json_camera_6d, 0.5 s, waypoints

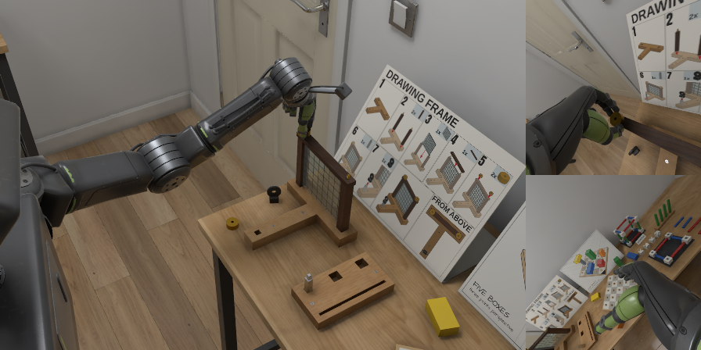R 173 286 726, 17 -35 92, 93 38 -3, 96, tips 15 -12 123, 21 106 124, 4 106 125, -13 107 122, -28 104 102. L 93 -106 1375, 1 74 67, -22 66 -72, 23, tips 16 -28 124, 23 -66 125, 6 -66 125, -10 -40 63, -21 -39 57. Base. Camera 1052, -1 -74 -68
{"right": {"position": [0.173, 0.286, 0.726], "rotation": [0.337, -0.858, -0.388, 0.926, 0.377, -0.031], "gripper": 0.096, "thumb": [0.015, -0.012, 0.123], "index": [0.021, 0.106, 0.124], "middle": [0.004, 0.106, 0.125], "ring": [-0.013, 0.107, 0.122], "little": [-0.028, 0.104, 0.102]}, "left": {"position": [0.093, -0.106, 1.375], "rotation": [0.975, 0.140, -0.171, -0.221, 0.659, -0.719], "gripper": 0.023, "thumb": [0.016, -0.028, 0.124], "index": [0.023, -0.066, 0.125], "middle": [0.006, -0.066, 0.125], "ring": [-0.010, -0.040, 0.063], "little": [-0.021, -0.039, 0.057]}, "base": [0.000, 0.000, 0.000]}

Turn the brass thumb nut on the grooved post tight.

{"right": {"position": [0.173, 0.286, 0.726], "rotation": [0.332, -0.860, -0.387, 0.927, 0.374, -0.036], "gripper": 0.096, "thumb": [0.015, -0.012, 0.123], "index": [0.021, 0.106, 0.124], "middle": [0.004, 0.106, 0.125], "ring": [-0.013, 0.107, 0.122], "little": [-0.028, 0.104, 0.102]}, "left": {"position": [0.093, -0.106, 1.375], "rotation": [0.274, 0.644, -0.715, -0.962, 0.189, -0.198], "gripper": 0.009, "thumb": [0.016, -0.045, 0.119], "index": [0.022, -0.057, 0.123], "middle": [0.006, -0.057, 0.122], "ring": [-0.010, -0.041, 0.059], "little": [-0.021, -0.039, 0.054]}, "base": [0.000, 0.000, 0.000]}
